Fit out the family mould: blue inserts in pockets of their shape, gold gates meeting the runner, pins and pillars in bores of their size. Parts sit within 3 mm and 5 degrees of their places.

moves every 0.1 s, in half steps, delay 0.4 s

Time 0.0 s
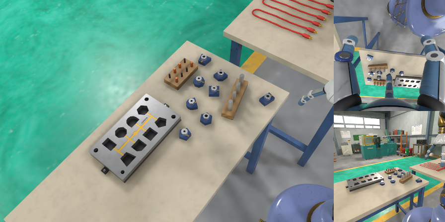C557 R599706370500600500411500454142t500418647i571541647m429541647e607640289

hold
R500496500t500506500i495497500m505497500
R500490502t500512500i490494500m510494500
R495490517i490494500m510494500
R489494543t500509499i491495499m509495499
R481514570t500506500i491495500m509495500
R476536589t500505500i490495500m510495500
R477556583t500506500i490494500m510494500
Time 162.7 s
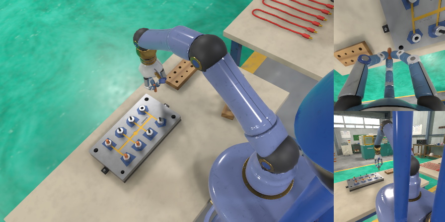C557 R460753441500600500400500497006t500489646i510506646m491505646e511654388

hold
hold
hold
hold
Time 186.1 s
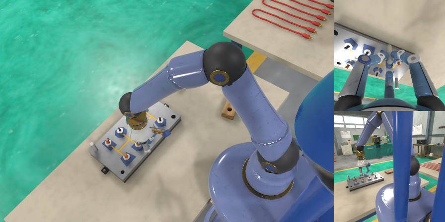C557 R453751374501600500428501430008t500489646i511506646m489506646e518637363

R476504486500492502500
R493502495
R500500500
R502500502500500502500
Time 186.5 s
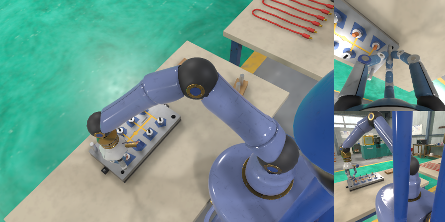C557 R433752361501600500448500415008t500489646i511506646m489506646e503646362

hold
hold
hold
R498504500
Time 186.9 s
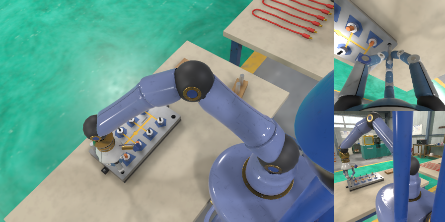C557 R431753360500600500450500413008t500489646i511506646m489506646e501648362

R498508502498500500500
R498510502
R500510502
R500508500
R502506500i482490488m520490488
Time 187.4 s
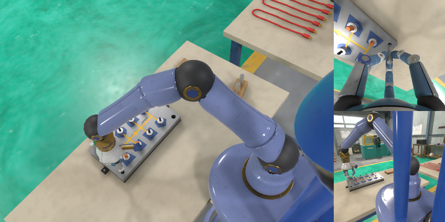C557 R431753360500600500450500413008t500489646i511506646m489506646e501648362

R502506500e497502493
R500510500e495504493
R500516500
R500522500
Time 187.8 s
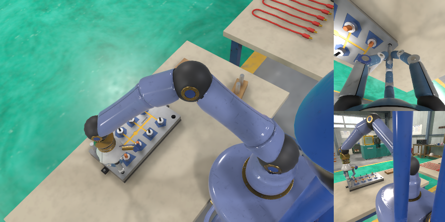C557 R431756360500600499450499413008t500489646i511506646m489506646e500650363

R500526500
R500528500
R500520500
R500510500
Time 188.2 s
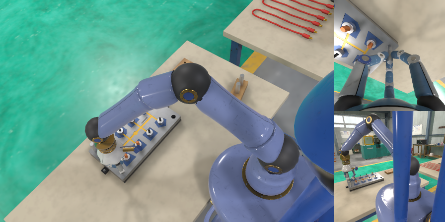C557 R431758360500600499450499413008t500489646i511506646m489506646e499650362

hold
hold
R500504502t500507496i490494494m511495494
R502506500t500499500i499500500m501500500
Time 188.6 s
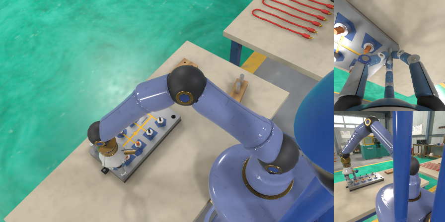C557 R431763360500600499450499413008t500490646i511506646m489506646e497653362

Ri501500500m499500500
R500504500t500499500i501501500m499501500
R500500502t500498500i501501500m498501500
R500492502t500497500i502501500m498501500
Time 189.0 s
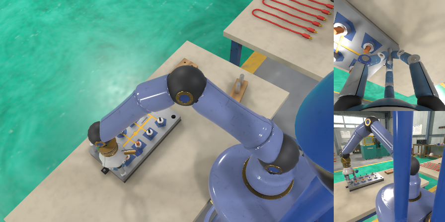C557 R431763360500600499450499413008t500489646i511506646m489506646e496653362

R500484500t500490500i508505500m492504500
R500474500t500486500i511507500m489506500
R502458500i509506500
R505446505
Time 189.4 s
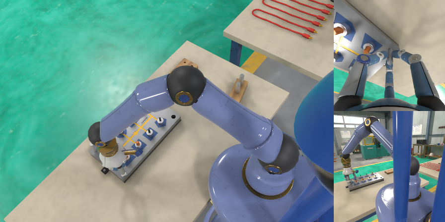C557 R431764360500600499450499413013t500487646i513508646m487508647e496653362

R525458518500502500500i502501500
R549480536500504500500
R577494561500506498500
R597498578500508498500
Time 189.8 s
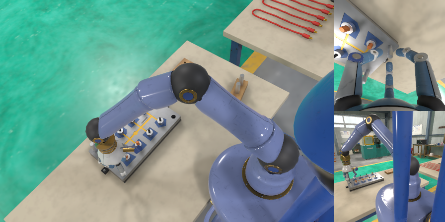C557 R431757360500600499450499413037t500473646i523513646m477513647e499650362

R608498584500510500500
R612498587500510500500
R612500587500508498500
R612500587500508498500
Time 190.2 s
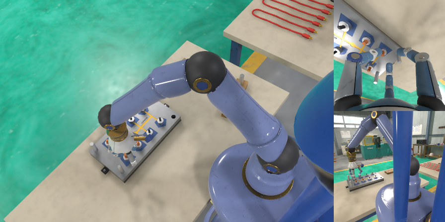C557 R443753370500600500447499415039t500472646i524514646m476514647e507644364

R610500586500510498500
R610498586500510498500
R610500586500510498500
R612500587500510498500
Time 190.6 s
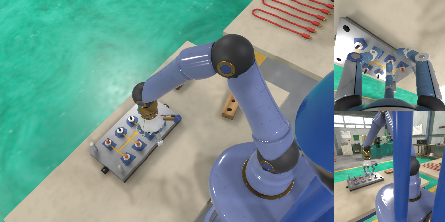C557 R467753388499600500442499419039t500472646i524514646m476514647e523636368

R610500586500508498500
R610500586500508498500
R610500586500510498500
R610498586502510498500
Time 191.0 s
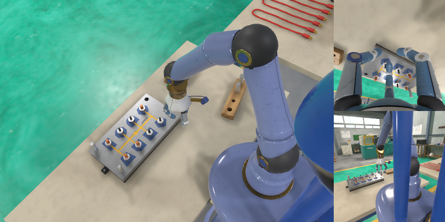C557 R491753406499600499436499423039t500472646i524514646m476514647e535632370

R610498586502510498500
R612500587500510498500
R611502589500510498500
R608502586502508498500
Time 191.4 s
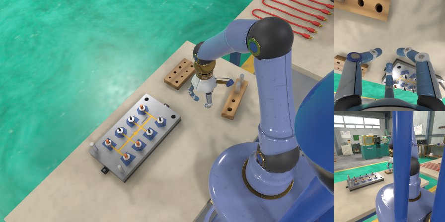C557 R514753424499600499431499428039t500472646i524514646m476514647e544632375

R594504574502508498500
R577506561502506498500
R546508540502504500500
R521506518
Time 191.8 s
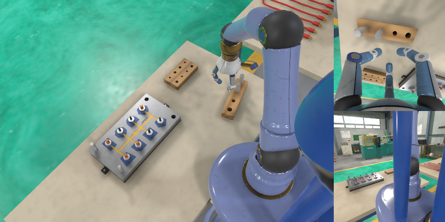C557 R538753442500600499426499433039t500472646i524514646m476514647e552635382

R505504505
hold
hold
hold
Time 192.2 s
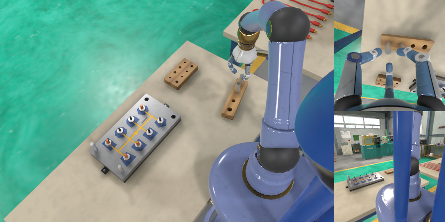C557 R552754453499600499424499436040t500472646i524514646m476514647e558640390

R500500500
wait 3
R500512500t500504500i496498500m505497500
R502524502
R502532502t500504500i496497500
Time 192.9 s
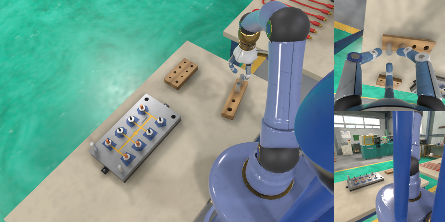C557 R553755453500600500424500436040t500472646i524514646m476514647e558640391

R502532500t500504500i496497500m505497499
R500528500t500504501i496497500m505497500
R500518500t500504500i496498500
R500508500t500504500i496498500m504498500
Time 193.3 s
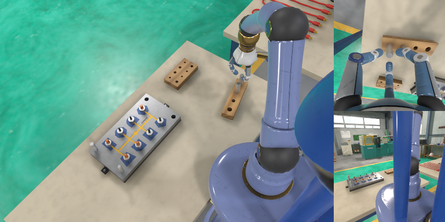C557 R553758454500600500424500435032t500476646i521512647m479512647e558641392

Rt500505500i496498500m505497500
Rt500505500i496498500m505497500
Rt500505500i495497500m505497500
Rt500505500i500500499m500500499
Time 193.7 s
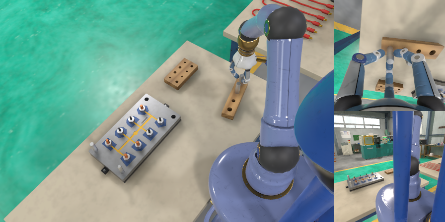C557 R553763454500600500424500435022t500480647i517510647m484509647e558644395

R500498500t500504498i494497497m506497496
R500490500t500509495i487492492m514492491
R500476500t500514492i479488487m521488487
R500454500t500515492i479488487m521488487
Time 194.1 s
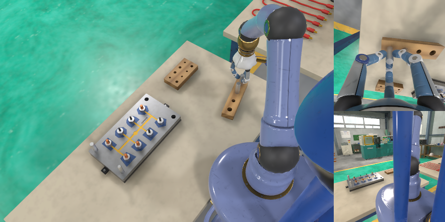C557 R553763453500600500424500436015t500485647i514508648m487507648e558644395

R494438499
R468448495m520490488
R438470492500502500500
R403488488
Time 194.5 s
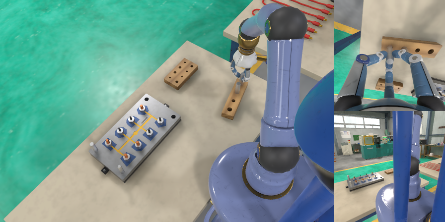C557 R553760453500600500424500436012t500486646i513508646m488506646e558643394

R375496484498504500500
R361498482
R359500482500504500500
R359500482
